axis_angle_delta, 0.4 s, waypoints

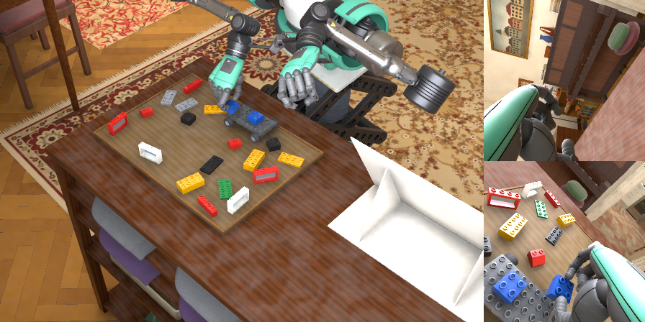R 460 126 904, 2 0 -100, 91 41 2, 16, tips 17 25 107, 17 67 108, 6 45 63, -10 42 56, -22 42 51. L 464 428 1099, 16 65 -74, -92 -16 -34, 24, tips 16 -20 106, 17 -74 107, 6 -44 75, -10 -40 66, -21 -39 60. Base. Camera 1163 1217 1969, -40 -59 -70, -82 57 -1

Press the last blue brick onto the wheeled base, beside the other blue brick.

right position: -3.9 1.8 0.8; rotation: 0.00 -0.01 -1.00 12.5; gripper: 0.1; thumb: 0.0 0.5 -0.2; index: 0.1 -0.7 -0.3; middle: 0.0 0.0 0.0; ring: 0.0 0.2 -0.1; little: 0.0 0.0 0.0
left position: 0.0 0.0 0.0; gripper: 2.3; thumb: 0.0 0.1 0.1; index: 0.0 0.0 0.0; middle: 0.0 -0.1 0.0; ring: 0.0 0.0 0.0; little: 0.0 0.0 0.0
base: 0.1 0.0 0.0
